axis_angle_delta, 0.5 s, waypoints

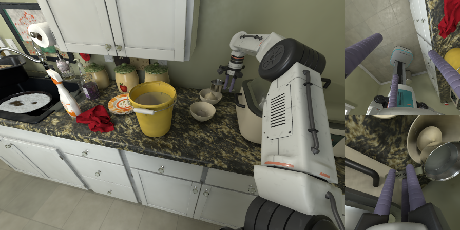R 597 -730 143, -1 0 -100, 84 54 -1, 29. L 690 248 366, 0 0 -100, 57 -82 0, 116. Camera 129 -48 571, 65 -41 -64, -53 -85 0

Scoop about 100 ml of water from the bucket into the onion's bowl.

right position: 0.0 0.1 0.1; rotation: 0.10 -0.99 -0.10 0.3; gripper: 0.0
left position: 0.0 0.0 0.0; rotation: 0.36 -0.34 -0.87 0.8
